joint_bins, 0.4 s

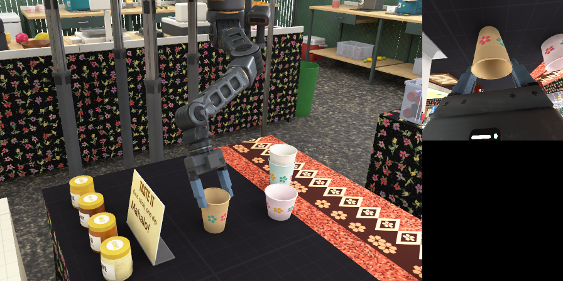R joints 61 87 105 49 113 69 99, 477 -783 96, 39 -32 -86, 61 79 -1, 75. Torso joints 258. Camera 697 -1639 658, -24 88 -41, 96 27 1

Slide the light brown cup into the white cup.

121 134 127 141 126 133 125 200 128
